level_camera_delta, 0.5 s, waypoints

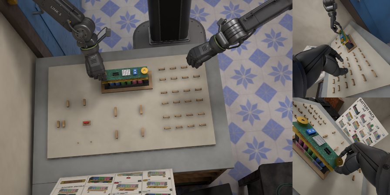R -234 1249 520, 0 100 -1, 26 -1 -97, 18, tips 11 19 105, 16 60 106, 5 38 59, -9 35 52, -18 34 48. L 111 1220 548, -12 98 -13, 96 15 23, 13, tips 12 -21 105, 13 -57 105, 6 -37 62, -8 -34 55, -18 -32 50. Base. Camera 1364, -5 95 32, 100 6 0

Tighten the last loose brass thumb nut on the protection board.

R500500500500500500482t496518499i506482497m500500499r500500500l500500500 L500500500500500500499t500500500i500500500m500500500r500500499l500500500 B500500500
